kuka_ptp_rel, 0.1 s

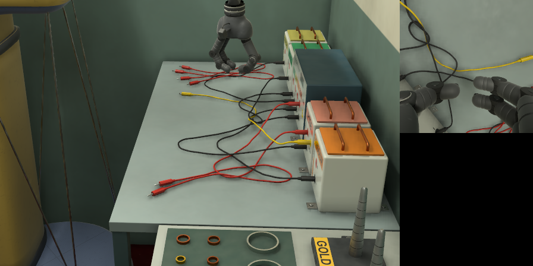R joints 87 26 -110 112 -68 -13 26, 636 -35 103, 4 5 -100, -85 53 -1, 19, tips 0 -22 158, 15 20 160, -15 20 160. Torso joints 877. Base. Camera 604 -1704 682, -4 90 -43, 100 5 0

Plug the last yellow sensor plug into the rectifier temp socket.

PTP_REL {A1 0.89, A2 -0.29, A3 -0.90, A4 1.50, A5 0.47, A6 0.54, A7 -7.12}
GRIP(19.1)
SET_torso({t1 -3.2})
